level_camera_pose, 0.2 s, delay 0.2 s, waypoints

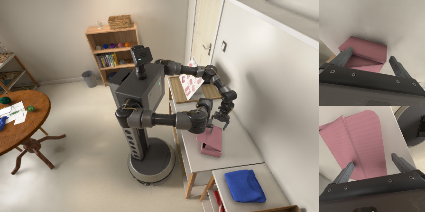R 278 993 681, 7 100 -2, -96 7 28, 110. L 419 1052 757, -26 92 -28, 93 16 -33, 108. Base. Camera 1127, -4 72 69, 100 5 0
R570748420507600498404507528110 L605763439474592472593516467108 B500500500

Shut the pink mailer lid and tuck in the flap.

R575748418 L604764440476593472593514467100
